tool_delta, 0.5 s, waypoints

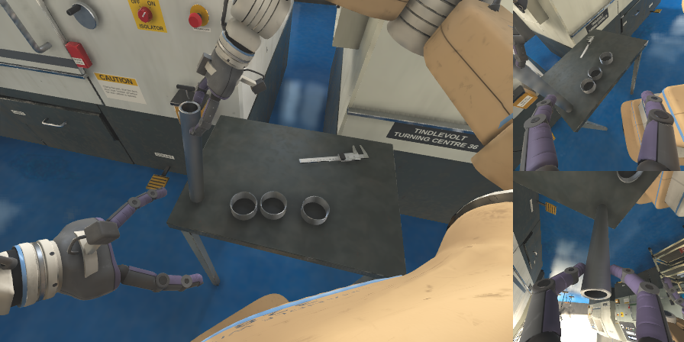R -123 338 376, -55 83 -11, 20 0 -98, 34, tips 0 -27 146, 0 23 145. L -124 363 150, 61 62 50, 47 23 -85, 126, tips 0 75 146, 0 -74 147. Camera 1355, 0 80 60, 100 0 0

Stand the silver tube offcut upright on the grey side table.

R473508521500500500485t500506498i500492499 L500500500500500500500
